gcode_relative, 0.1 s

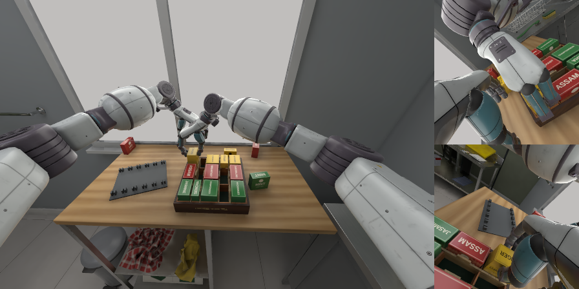R 779 139 1027, -2 -1 -100, 0 100 -1, 38, tips 21 28 153, 30 86 155, 6 87 154. L 869 154 1051, 1 0 -100, 2 100 0, 90, tips 21 -2 154, 30 -113 155, 6 -113 155. Base. Head 2 32. Camera 222 3 1423, 85 3 -53, 3 -100 0

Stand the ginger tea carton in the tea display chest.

T1 G91 G1 X0.0 Y0.0 Z-2.2 A0.0 B0.0 C0.0 S23.6
T2 G91 G1 X0.0 Y0.0 Z0.0 A0.0 B0.0 C0.0 S90.3
